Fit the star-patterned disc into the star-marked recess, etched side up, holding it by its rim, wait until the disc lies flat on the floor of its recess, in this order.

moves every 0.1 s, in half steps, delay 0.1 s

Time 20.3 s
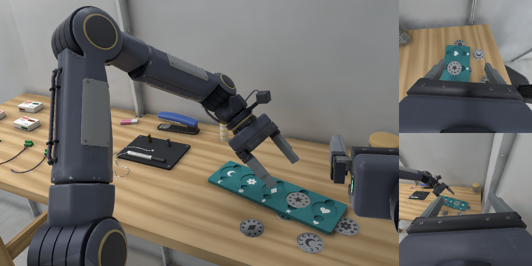C530 R548556331527526593596496473110e486522215 L537620405559565452437501423095e448538396

hold
hold
hold
hold
hold
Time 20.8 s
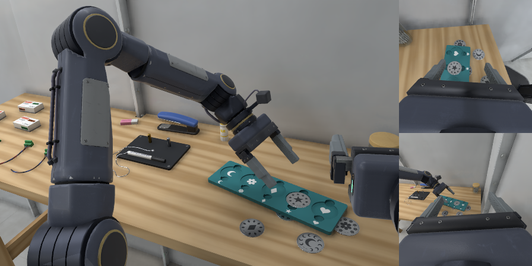C530 R548556331527526593596496473110e486522215 L537620405559565452437501423095e448538396

hold
hold
hold
hold
hold
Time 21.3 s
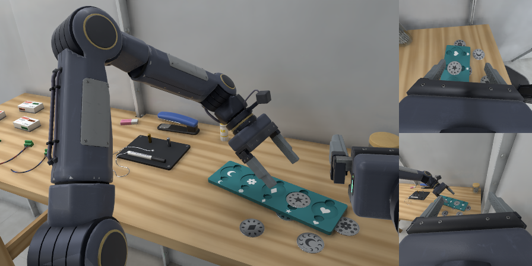C530 R548556331527526593596496473110e486522215 L537620405559565452437501423095e448538396

hold
